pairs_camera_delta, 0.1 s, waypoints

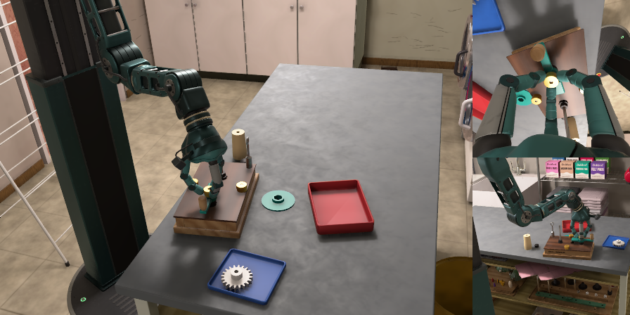R -62 71 1146, 7 85 52, -48 -42 77, 21, tips 0 -19 152, 17 10 152, -16 9 152. Base. Camera 747, -7 -85 -52

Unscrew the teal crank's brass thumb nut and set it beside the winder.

position x=-1 y=+0 z=-1 rotation rx=+0.9 ry=+5.8 rz=+3.5 grip=+1 thumb thumb_x=+0 thumb_y=-1 thumb_z=+0 index index_x=+1 index_y=+0 index_z=+0 middle middle_x=-1 middle_y=+0 middle_z=+0 | base forward=+0 left=+0 turn_left=+0.0
